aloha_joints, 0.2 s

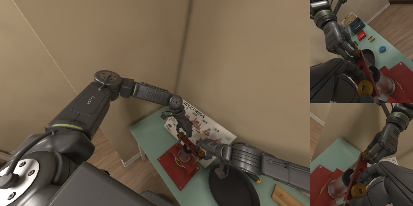R joints 84 54 -111 132 43 -44 45, 388 -94 285, -1 -1 -100, 63 78 -1, 29, tips 13 19 105, 21 60 106, 5 61 105, -8 35 47, -18 35 43. L joints 89 29 -111 94 122 -47 -64, 449 16 286, 0 1 -100, 34 94 1, 29, tips 14 -18 105, 21 -59 106, 5 -60 105, -9 -36 47, -18 -35 42. Torso joints 929. Base. Camera 130 33 803, 65 30 -70, 41 -91 0
[1.549, 0.505, -1.937, 1.635, 2.132, -0.814, -1.112, 0.35, 0.014, -0.018, 0.105, 0.021, -0.059, 0.106, 0.005, -0.060, 0.105, -0.009, -0.036, 0.047, -0.018, -0.035, 0.042, 1.463, 0.951, -1.945, 2.310, 0.753, -0.768, 0.783, 0.36, 0.013, 0.019, 0.105, 0.021, 0.060, 0.106, 0.005, 0.061, 0.105, -0.008, 0.035, 0.047, -0.018, 0.035, 0.043, 0.929, 0.000, 0.000, 0.000]

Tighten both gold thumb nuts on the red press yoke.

[1.729, 0.515, -2.188, 1.831, 1.879, -0.403, -0.443, 0.36, 0.014, -0.018, 0.105, 0.020, -0.059, 0.106, 0.005, -0.060, 0.105, -0.009, -0.036, 0.046, -0.018, -0.034, 0.043, 1.677, 0.894, -2.157, 2.168, 1.357, -0.476, -0.033, 0.37, 0.013, 0.019, 0.105, 0.020, 0.060, 0.105, 0.005, 0.061, 0.105, -0.008, 0.035, 0.047, -0.018, 0.035, 0.043, 0.931, 0.000, 0.000, 0.000]
